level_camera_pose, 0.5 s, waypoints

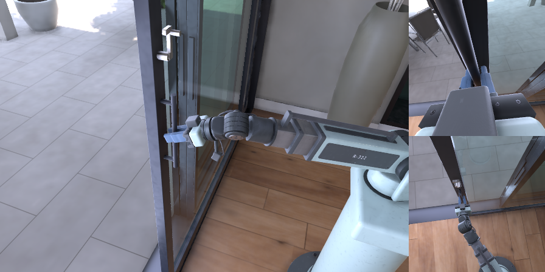R -80 605 740, -86 42 29, 32 0 95, 20. Camera 1657, 2 63 77, 100 -4 0
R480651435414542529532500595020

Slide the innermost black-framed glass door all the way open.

R498651483415542531534500594000
